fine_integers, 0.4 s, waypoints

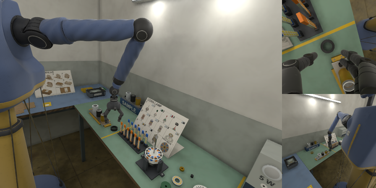R 208 -644 83, 0 0 -100, -16 99 0, 71, tips 0 -47 177, 15 46 178, -15 46 179. Base. Camera -833 -720 730, 93 -12 -36, -9 -99 10
20752,-64429,8258,2460,-31268,38,7083,0,-4745,17696,1517,4578,17818,-1517,4598,17862,0,0,0

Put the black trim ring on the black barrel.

19038,-65750,5012,2602,-31310,122,7043,0,-4724,17696,1517,4568,17825,-1517,4647,17858,0,0,-2
